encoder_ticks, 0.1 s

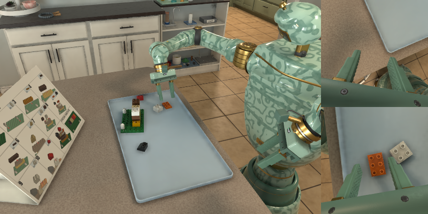R joints 104 88 -95 112 -95 94 -92, 401 -376 55, 3 43 -90, 100 -9 -1, 48. L joints 77 60 -37 134 -125 110 -12, 427 195 187, 40 -41 -82, -71 -71 0, 50. Torso joints 284. Base. Camera 923 513 707, -40 -72 -57, -88 48 0
3235,3053,972,3319,965,3118,1000,48,2930,2727,1631,3571,629,3301,1917,50,284,0,0,2048

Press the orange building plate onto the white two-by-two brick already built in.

3212,3052,960,3315,970,3082,1000,48,2930,2726,1631,3570,629,3301,1917,50,283,0,0,2048
